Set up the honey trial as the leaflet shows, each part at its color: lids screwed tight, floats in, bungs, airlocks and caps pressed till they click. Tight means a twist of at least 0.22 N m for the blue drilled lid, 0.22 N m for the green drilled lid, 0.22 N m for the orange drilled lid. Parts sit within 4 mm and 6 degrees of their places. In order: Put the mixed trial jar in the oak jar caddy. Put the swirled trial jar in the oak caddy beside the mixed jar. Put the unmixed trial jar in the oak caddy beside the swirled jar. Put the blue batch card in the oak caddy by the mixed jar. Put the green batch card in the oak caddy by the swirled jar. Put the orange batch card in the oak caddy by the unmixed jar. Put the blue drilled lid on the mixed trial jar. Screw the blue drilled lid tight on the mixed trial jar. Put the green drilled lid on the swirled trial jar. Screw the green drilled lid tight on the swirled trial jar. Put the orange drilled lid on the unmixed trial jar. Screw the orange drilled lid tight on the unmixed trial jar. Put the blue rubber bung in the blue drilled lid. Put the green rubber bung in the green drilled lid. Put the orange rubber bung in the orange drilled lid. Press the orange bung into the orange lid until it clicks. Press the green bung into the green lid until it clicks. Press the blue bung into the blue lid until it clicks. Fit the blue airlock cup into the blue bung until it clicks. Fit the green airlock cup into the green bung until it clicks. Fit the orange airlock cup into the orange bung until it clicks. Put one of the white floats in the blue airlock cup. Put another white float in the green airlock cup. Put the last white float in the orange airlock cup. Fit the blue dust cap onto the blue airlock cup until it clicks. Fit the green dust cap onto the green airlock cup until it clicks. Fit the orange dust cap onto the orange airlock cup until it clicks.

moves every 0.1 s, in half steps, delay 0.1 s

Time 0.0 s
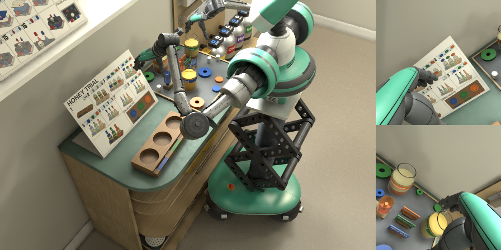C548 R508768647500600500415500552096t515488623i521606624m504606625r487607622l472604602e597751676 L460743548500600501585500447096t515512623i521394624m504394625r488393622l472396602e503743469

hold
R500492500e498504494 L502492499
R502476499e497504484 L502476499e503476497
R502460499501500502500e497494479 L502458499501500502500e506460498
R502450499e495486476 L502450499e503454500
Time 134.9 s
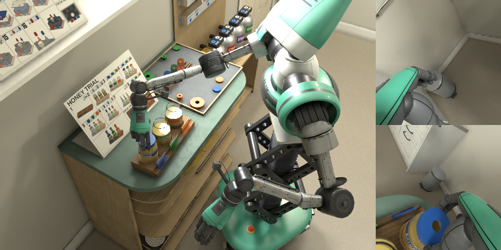C548 R455785486500600500508500400068t515507625i524590625m506589626r490541566l479539560e522739550 L516778390500600500579500561096t515512623i521394624m504394625r488393622l472396602e615761402

Rt501517499i499483500m500485498r500500497l500500497
Rt501524497i499479499m500480497l501500497
R500500500500508500500t501526497i499482499m500483497r500500497
R500500503500538500500t501528496i498483499m500484497r500500497l501501497
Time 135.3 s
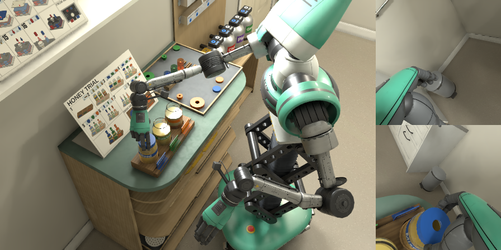C548 R455785486500600500507500400065t515507625i524587625m506587625r490541563l479539557e522739551 L516778390500600500579500561096t515512623i521394624m504394625r488393622l472396602e615761402

R500500503500570500500t502528496
R503500503500562500500r500500497
R501500502498528501500r500500497l500500498
hold
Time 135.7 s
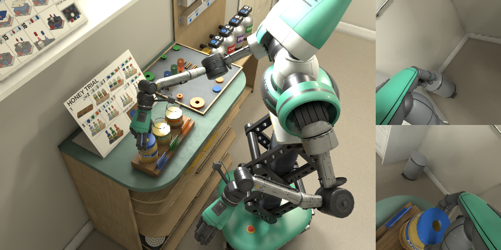C548 R455785486500600500469500405064t515508625i524587625m506586625r490541560l479540554e526749559 L516777390500600500579500561096t515512623i521394624m504394625r488393622l472396602e615761402

R500498500500500500500
Rr500501498l500501498
hold
hold
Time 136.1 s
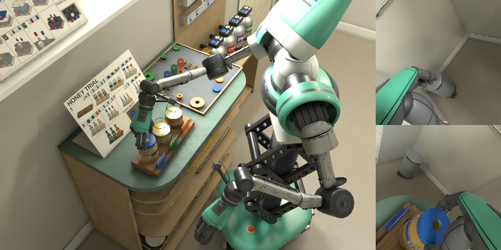C548 R455785486500600500468500405064t515507625i524587625m506586625r490541557l479541551e526749559 L516778390500600500579500561096t515512623i521394624m504394625r488393622l472396602e615761402

Rt502520498i499488499m500489498
Rt500506500i500497500m500497500
Rt500499500i500501500m500501500r500500501l500500501
Rt500499500i500502500m500502500
Rt500498500i500502500m500502500
Rt500498500i500502500m500502500
Rt500494500i499505500m500505500r500499502l500499501
Ri499505500m500505500r500498503
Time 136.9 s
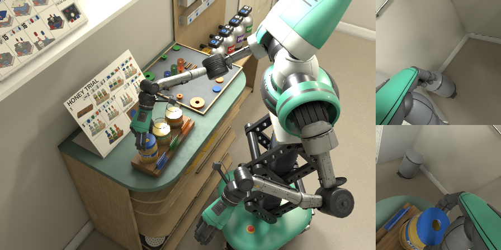C548 R455784486499600500468500405073t515503624i525592625m506591626r491541558l478541552e526749559 L516778390500600500579500561096t515512623i521394624m504394625r488393622l472396602e615761402

R500500500i499503500r500499506l501499505
hold
R500500500500496500500
R500500500500476500500r500500502l500499502
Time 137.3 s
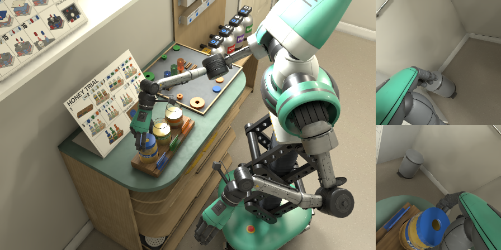C548 R455785486500600500469500405080t515499624i524595625m506595626r491540564l479540557e526749559 L516778390500600500579500561096t515512623i521394624m504394625r488393622l472396602e615761402

R500500500500462500500l500500502
R500498500500472500500r499500502l500500502
hold
hold
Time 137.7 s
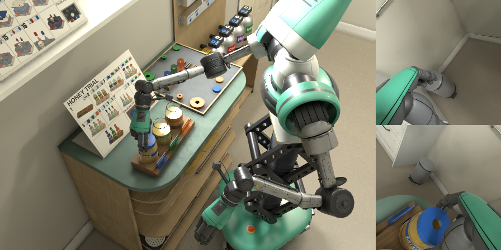C548 R455785486500600500488500401080t515499624i524595625m506595626r490540566l479539559e524745556 L516778390500600500579500561096t515512623i521394624m504394625r488393622l472396602e615761402

hold
hold
Ri500499500
Rt500506500i500494500m500494500
Rt500511500i500488500m500489500
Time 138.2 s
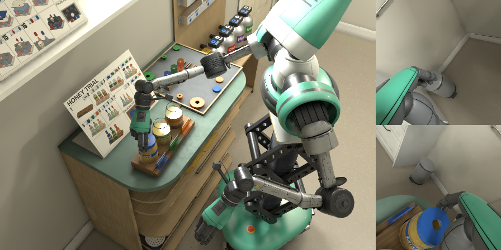C548 R455785486500600500488500401078t515500624i524593625m506594626r490540566l479539559e524745556 L516778390500600500579500561096t515512623i521394624m504394625r488393622l472396602e615761402

Rt500512500i500488500m500488500
Rt500511500i500501500
Rt500506500i500497500m500498499
Rt501517499i499491500m500493498r500501498l500500498
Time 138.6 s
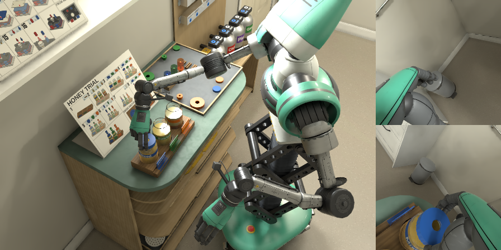C548 R455785486500600500488500401066t515507624i524589625m506588626r490540566l479539559e524745556 L516778390500600500579500561096t515512623i521394624m504394625r488393622l472396602e615761402

Rt502526497i499484499m500486497r500500497
Rt502528496i499483499m500485497l501500497
Rt502529496i499482499m500483497r500500497
Rr500500497l501501498
Rl500500498
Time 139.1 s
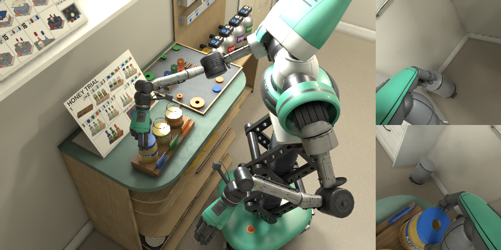C548 R455785486500600500488500401064t515508624i524588625m506587625r490540562l479539556e524745556 L516778390500600500579500561096t515512623i521394624m504394625r488393622l472396602e615761402

Ri498483499r500500497l500500498
hold
Rr500501497l500501498
Rt502528496i498484499m500485498
Rt501514499i499492500m500493499r500500499l500500499
Rt500499500i501500500m500500501r500499501l500499501
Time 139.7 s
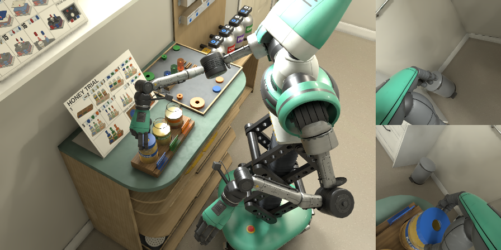C548 R455785486500600500488500401067t515507624i524589625m506588626r490540559l478540553e524745556 L516778390500600500579500561096t515512623i521394624m504394625r488393622l472396602e615761402

Ri500501500m500501500
Rt500499500i500502500m500501500
Rt500498500i500502500m500502499
Rt500497500i500503500m500503500
Rt500493500i500506500m500507500r500500503l501500502
Ri499504500m500505500
Ri499501500m500502500r500500503
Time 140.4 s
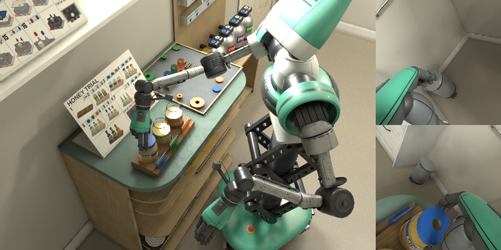C548 R455785486500600500488500401078t515501625i524594625m506594625r490539561l478539555e524745556 L516778390500600500579500561096t515512623i521394624m504394625r488393622l472396602e615761402

Rr500500502l500500502
R500500500500498500500r500500502
R500500500500496500500r500500502l500500502
Rl500500502
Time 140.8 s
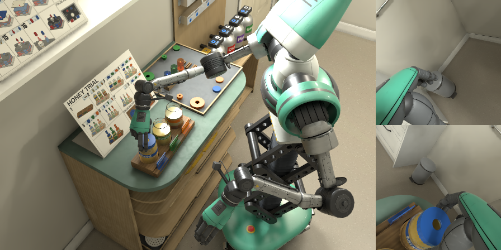C548 R455785486500600500489500401081t515499624i523594625m506594625r490539564l478539557e524744556 L516778390500600500579500561096t515512623i521394624m504394625r488393622l472396602e615761402

Rr500501502
hold
Rl501500501
Ri500499500
Rt500506500i500493500m500494500
Rt500511500i500488500m500488500
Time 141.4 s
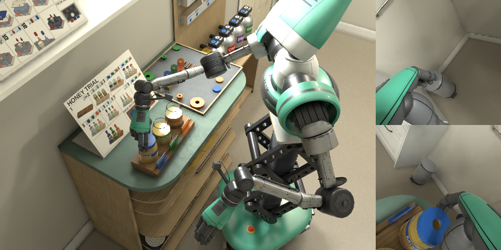C548 R455785486500600500489500401078t515500624i523592625m506593625r490540566l479539559e524744556 L516778390500600500579500561096t515512623i521394624m504394625r488393622l472396602e615761402

Rt500511500i500487500m500488500
Rt500511500i500501500
Rt501506500i500497500m500498499
Rt501517499i499491500m500493498r500500497l500500498
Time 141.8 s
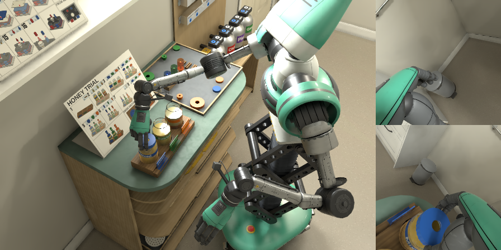C548 R455785486500600500489500401066t515507624i524589625m506587626r490540566l479539559e524744556 L516778390500600500579500561096t515512623i521394624m504394625r488393622l472396602e615761402

Rt502526497i499483499m500486497
Rt502528496i499483499m500485497r500500497l500500497
Rt502529496i499481499m500483497r500500497
Rr500500497l501500498
Rr500500497l501501498
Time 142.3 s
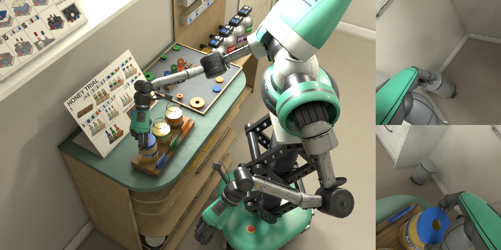C548 R455785486500600500489500401064t515508624i524587625m506586625r490540562l479539556e524744556 L516778390500600500579500561096t515512623i521394624m504394625r488393622l472396602e615761402

Rr500500497l501501498
Rl500500498
Rr500501497l500500498
Rt502528496i498483499m500485498r500500498
Rt501514499i499492500m500493499r500500499
Rt500499500i501500500m500500501r500500501l500500501
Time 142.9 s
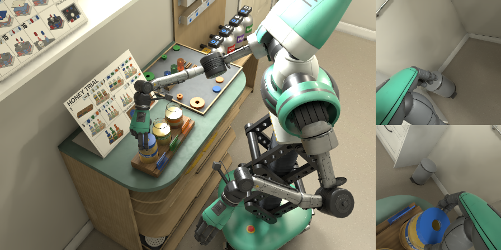C548 R455785486500600500489500401066t515506624i525588625m506587626r491540558l479540553e524744556 L516778390500600500579500561096t515512623i521394624m504394625r488393622l472396602e615761402

Ri500501500m500501500
Rt500499500i500501500m500501500
Rt500498500i500502500m500502499r500500501
Rt500497500i500503500m500502500
Rt500493500i500506500m500506500r500500502l501499502
Rr500500504l500499504
Rt500496500i499502500
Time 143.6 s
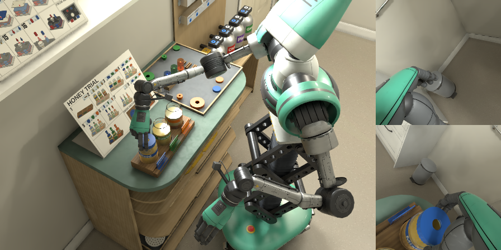C548 R455785486500600500489500401077t515501625i524594625m506593625r491540560l479540555e524744556 L516778390500600500579500561096t515512623i521394624m504394625r488393622l472396602e615761402

Rm500501500r499500504l500500504
Rl500500502
Ri500499500r500500502l500500502
R502498499500486500500r500500502
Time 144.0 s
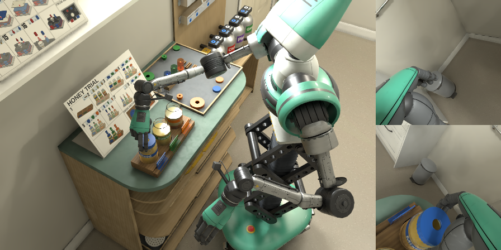C548 R455785486500600500489500401081t515499624i524595625m506595625r490540565l479539559e524744556 L516778390500600500579500561096t515512623i521394624m504394625r488393622l472396602e615761402

R502500499500466500500r500500501
R499500498500454500500e479432455
R499498498500454500500
R498496501500472500500
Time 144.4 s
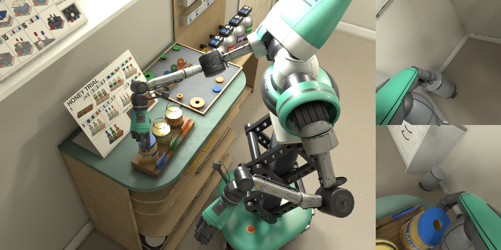C548 R455785486500600500515500401081t515499624i524594625m506595625r490540566l478539560e520732547 L516777390500600500579500561096t515512623i521394624m504394625r488393622l472396602e615760402

hold
hold
hold
hold
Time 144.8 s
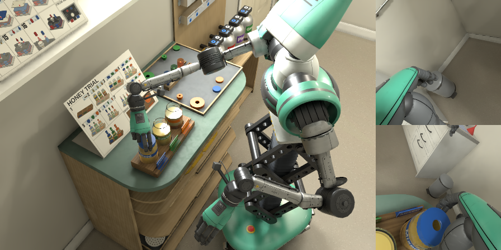C548 R455785486500600500523500403081t515499624i524594625m506595625r490540566l478539560e520729544 L516778390500600500579500561096t515512623i521394624m504394625r488393622l472396602e615760402

Ri500499500
Rt500506500i500493500m500494500
Rt500511500i500488500m500488500
Rt500511500i500488500m500488500
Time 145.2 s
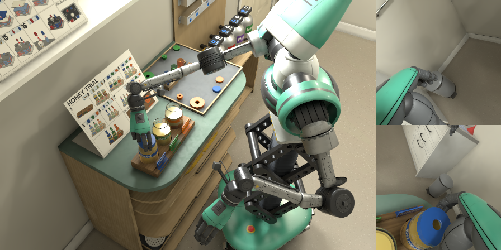C548 R455785486500600500523500403071t515504625i524589625m506589625r490540566l478539560e520729544 L516778390500600500579500561096t515512623i521394624m504394625r488393622l472396602e615760402

Rt500511500i500501500
Rt501505500i499497500m500498499
Rt501517500i499491500m500493499r500500498l501500498
Rt502526497i499483499m500486497r500500497
R501498502t502528496i499483499m500485497r500500497l501500497
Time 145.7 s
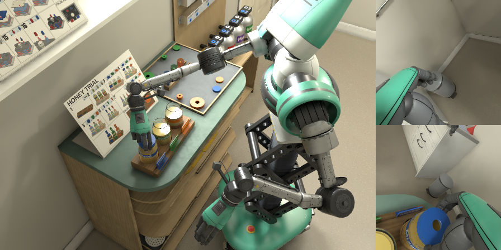C548 R455785486500600500523500403065t515507625i524588625m506588625r490540565l479539559e520729544 L516778390500600500579500561096t515512623i521394624m504394625r488393622l472396602e615760402

R498500501500510500500t502529496i499482499m500484497r500500497e499518530
R498504501500526500500r500500497l501500497e499540557
R501508502500536500500r500500497
R501512502500540500500r500500497l500500498
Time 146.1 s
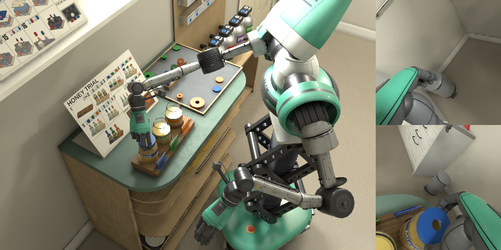C548 R455785486500600500511500401064t514508625i525587625m506587625r490540561l479539555e520736553 L516778390500600500579500561096t515512623i521394624m504394625r488393622l472396602e615761402

R500516503500540500500i498483499r500501497l500500498
R500520503500540500500
R500522503499544498500t504529496r500501498l500501498
R498520504499550498500
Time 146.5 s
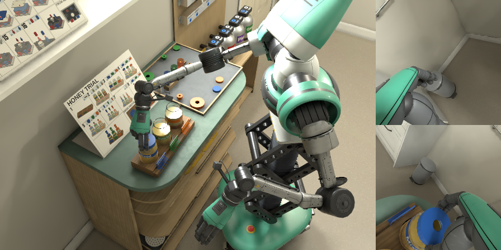C548 R455785486499600500481500402064t512507624i525586625m507586625r490541558l479539553e523742562 L516777390500600500579500561096t515512623i521394624m504394625r488393622l472396602e615760402

R497520503502554499500t508530496r500501499
R497520503502556499500e517528520
R499518498500550500500t509530496r499501499l500501499e537560481
R500518500500542500500e558586439
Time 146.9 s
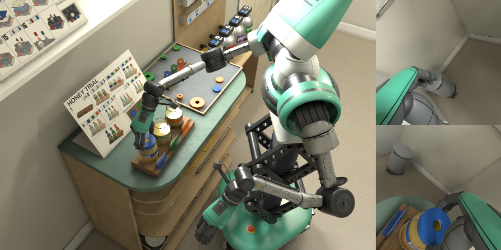C548 R455785486499600500446499416064t513507624i525586625m507586625r490541557l479540552e527749564 L516777390500600500579500561096t515512623i521394624m504394625r488393622l472396602e615760402

R500520503502538499500e567582415
R500522506502530499500m499486498r500502499l500501499e554556428
R500522506502518499500e531528462
hold
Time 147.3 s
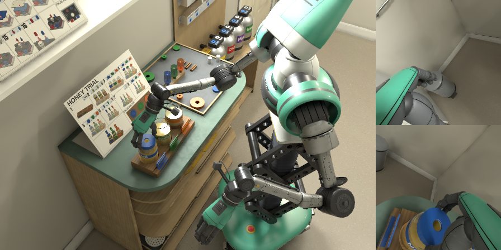C548 R455785485499600499428499430064t513507624i525586625m506586625r490543556l478542551e536761551 L516777390500600500579500561096t515512623i521394624m504394625r488393622l472396602e615760402

hold
Rt509530496i497484499
R498518504502500499500
R498512504502492499500
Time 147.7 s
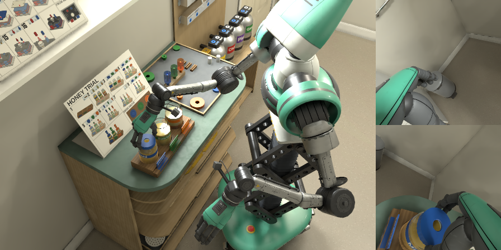C548 R455785485499600499428499431064t514507624i524586625m506586625r490543556l478542551e537761551 L516777390500600500579500561096t515512623i521394624m504394625r488393622l472396602e615760402

R498508504502488499500e491492514
R500502503502486499500e487490519
R501500504502488499500t503530496
R501500502
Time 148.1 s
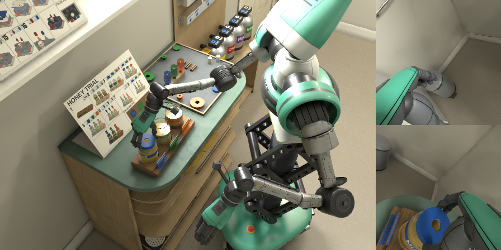C548 R455785486499600500435500424064t520507624i523587625m505585625r490543556l478542550e534759553 L516778390500600500579500561096t515512623i521394624m504394625r488393622l472396602e615760402

Rt498529496
hold
hold
R501500502t498529496
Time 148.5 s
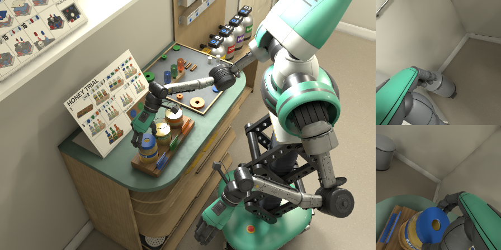C548 R455785486500600500436500423064t519507624i523587625m505585625r490543556l478542550e534759553 L516777390500600500579500561096t515512623i521394624m504394625r488393622l472396602e615760402

Rt498516499i500490500m501493499
Rt500502500i500499500m500499500
Rt501499500i500501500m500501500
Rt501499500i500501500m500501500
Rt500498500i500502500m500502500
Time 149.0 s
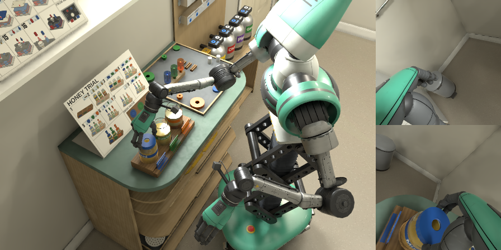C548 R455785486500600500436500423069t519505624i523590625m505588625r490543556l478542551e534759553 L516777390500600500579500561096t515512623i521394624m504394625r488393622l472396602e615760402

Rt500498500i499502500m500502500
Rt498492500i500507500m500508500r500499502l500499501
Rt497494500m501506500r500498506l501498505
Rt497496500i501503500r500498504l501498504
Ri501499500r500498507l501498506
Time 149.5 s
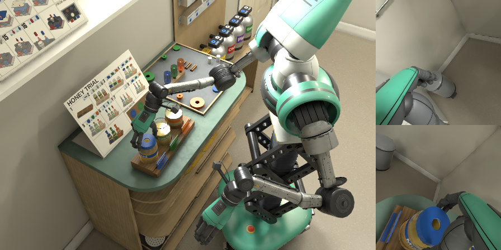C548 R455785486500600500436500423082t517498624i523596625m506594625r490542560l478540554e534759553 L516777390500600500579500561096t515512623i521394624m504394625r488393622l472396602e615760402

R500500500500484500500t499501500e486488515
R500500500500452500500t499501500i500499500r500499505l500500504
R498500501500428500500r500500502l500500502
R500498500499420498500e460436490
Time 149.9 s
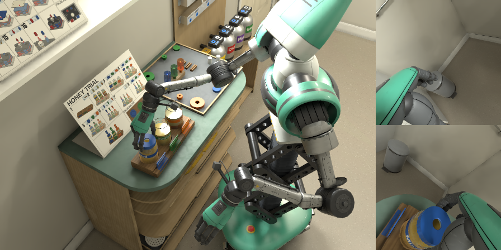C548 R455785486500600501462501407080t516499624i524595625m506594625r490540566l478539559e529753555 L516777390500600500579500561096t515512623i521394624m504394625r488393622l472396602e615761402

R502498499499424498500e457422487
R500496500497436500500e462422480
R498498501500446500500
R498498501500456500500
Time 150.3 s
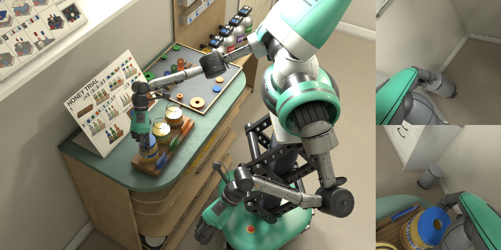C548 R455785486500600500511500401080t515499624i524595625m506594625r490540566l478539559e521737549 L516778390500600500579500561096t515512623i521394624m504394625r488393622l472396602e615760402

R500498500500474500500
R501498502
R501498502500500500500
hold
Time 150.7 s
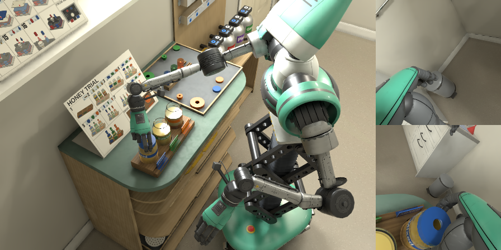C548 R455785486500600500523500403080t515499624i524595625m506594625r490540566l478539559e520731544 L516778390500600500579500561096t515512623i521394624m504394625r488393622l472396602e615760402

Rt500503500i500496500m500496500
Rt500509500i500491500m500491500
Rt500512500i500488500m500488500
Rt500512500i500501500m500501500
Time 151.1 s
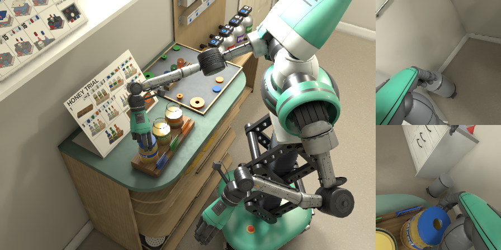C548 R455785486500600500522500403067t515506624i524589625m506588625r490540566l478539559e521731544 L516778390500600500579500561096t515512623i521394624m504394625r488393622l472396602e615760402

Rt499500500i500499500m501500500
Rt500511500i499493500m500494499r500500499l501500499
Rt501519498i499484500m500485498r500500497l501500497
Rt502528496i499482499m499483497
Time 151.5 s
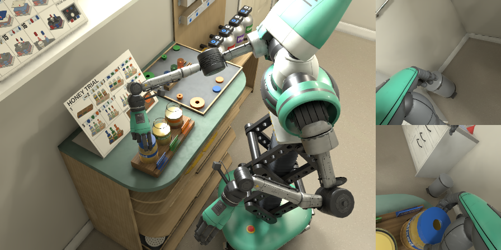C548 R455785486500600500522500403065t515508625i524589625m506588625r490540565l479539558e520731544 L516778390500600500579500561096t515512623i521394624m504394625r488393622l472396602e615760402

R498500501500504500500m500485498r500500497e496502514
R497500503500522500500t502529496i499482499m500484498r500500497l501501498e500526548
R500500503500540500500l501501498
R503500503499552498500i498482499r500500497l500501498
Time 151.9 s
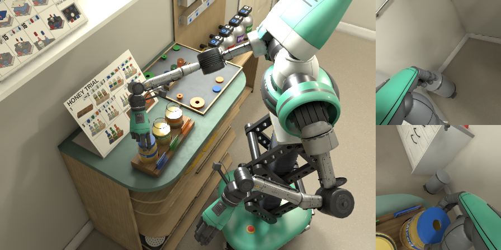C548 R455785486500600500507500400064t514509625i525588625m507587625r490540561l479540555e521736553 L516777390500600500579500561096t515512623i521394624m504394625r488393622l472396602e615760402

R500502503500564500500r500500497l500500498
R498502501500572500500
R500502503498570501500t505529495r500501498l500501498
R501502502498566501500e523540523
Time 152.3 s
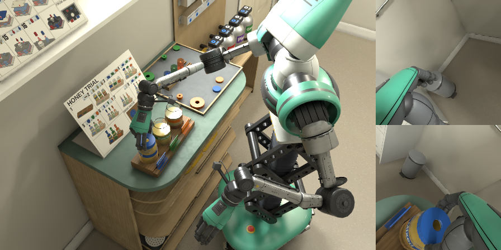C548 R455785486500600500459500409064t514508625i525588625m507587625r490540558l479540553e524745565 L516778390500600500579500561096t515512623i521394624m504394625r488393622l472396602e615760402

R498502501500550500500e526546493
R498500501500524500500t504529496r499501499l500501499
hold
R498500501500502500500
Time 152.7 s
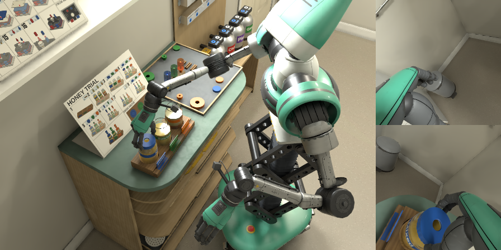C548 R455785486500600500440500420064t515508624i525587625m507587625r490541557l478542551e527751564 L516778390500600500579500561096t515512623i521394624m504394625r488393622l472396602e615761402

Rr500501499
hold
Rt502515499i499491500m500492499
Rt501500500i500499500m500499500r500499500
Rt500499500i500501500m500501500
Rt500499500i500502500m500502500
Rt500499500i500502500m500502500
R501500502t500498500i500502500m500503500
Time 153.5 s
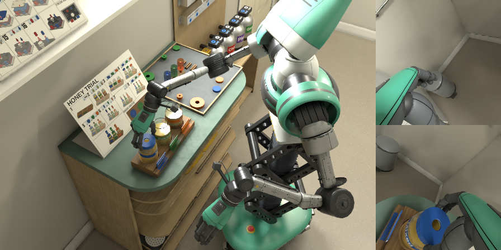C548 R455785486500600500440500420069t516506624i525590625m507589625r490541556l478542551e527751564 L516778390500600500579500561096t515512623i521394624m504394625r488393622l472396602e615761402

Rt500492500i499507500m500507500r500499502l500499503
Rt500493500i499506500r500499506
Rt499496500i499503500m499503500r500499505l501498506
Ri499499500
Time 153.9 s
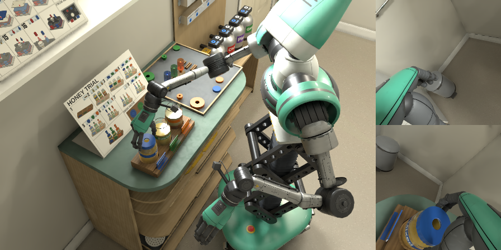C548 R455785486500600500440500420082t516499624i524596625m507595625r490540560l478541554e527751564 L516778390500600500579500561096t515512623i521394624m504394625r488393622l472396602e615761402

R500500500500482500500m500499500r500500502l500500503
R500500500500452500500m500499500r500500502l500500502
R500498500500430500500i500499500r500500502
R500498500500422500500r500500502
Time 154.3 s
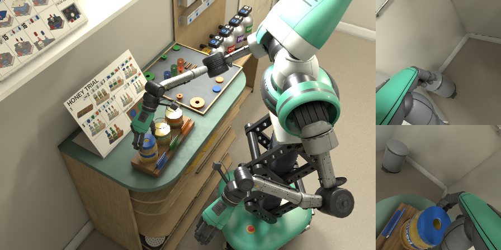C548 R455786486500600501460501408081t515499624i524595625m506595625r490540563l478540558e525747561 L516777390500600500579500561096t515512623i521394624m504394625r488393622l472396602e615761402

R499498498498428501500r500500502l500499501
R500498497498440501500
R502500499500450500500
R501498502500460500500
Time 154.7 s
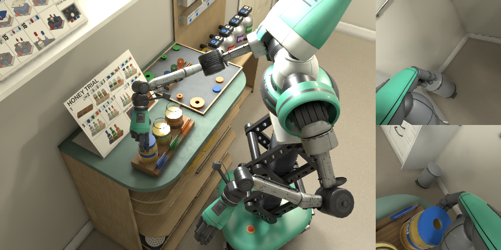C548 R455785486500600500509500400080t515499624i524594625m506594625r490540565l478539559e521735550 L516778390500600500579500561096t515512623i521394624m504394625r488393622l472396602e615761402

R501498502500478500500
hold
hold
hold
